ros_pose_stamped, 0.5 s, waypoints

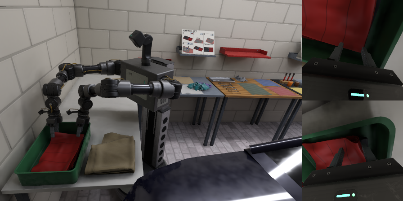R 634 -211 869, 17 12 -98, -63 -75 -21, 54. L 517 -115 870, 30 1 -95, -63 -75 -21, 55. Base. Camera 909 821 1626, -67 -58 -46, -68 73 7
right_pose: {position: {x: 0.6338, y: -0.2113, z: 0.8688}, orientation: {x: -0.933, y: 0.343, z: -0.060, w: 0.089}}
right_gripper: {position: 0.0544}
left_pose: {position: {x: 0.5167, y: -0.1154, z: 0.8698}, orientation: {x: -0.925, y: 0.349, z: -0.141, w: 0.059}}
left_gripper: {position: 0.0550}
base: {forward: 0.0000, left: 0.0000, turn_left: 0.000}

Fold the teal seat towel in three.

right_pose: {position: {x: 0.6189, y: -0.2164, z: 0.9756}, orientation: {x: -0.944, y: 0.318, z: -0.078, w: 0.035}}
left_pose: {position: {x: 0.5096, y: -0.1084, z: 0.9760}, orientation: {x: -0.942, y: 0.302, z: -0.149, w: 0.011}}
